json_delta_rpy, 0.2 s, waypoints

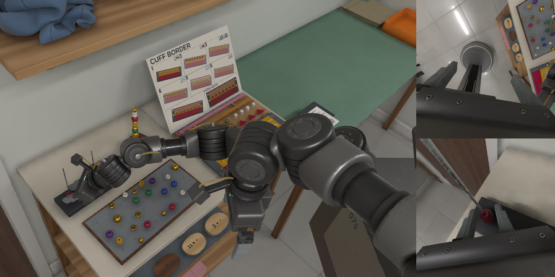R 785 -396 55, 69 -13 -71, -18 -98 0, 37. L 383 -56 446, 0 0 -100, 0 -100 0, 110. Base. Camera 536 291 1060, -15 -67 -73, -99 9 12

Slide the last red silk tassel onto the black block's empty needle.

{"right": {"position": {"x": -0.4, "y": 0.9, "z": 0.1}, "rotation": {"roll": 0.1, "pitch": 0.0, "yaw": 0.0}}, "left": {"position": {"x": 0.0, "y": -0.1, "z": 0.0}}, "base": {"forward": 0.1, "left": 0.0, "turn_left": 0.0}}
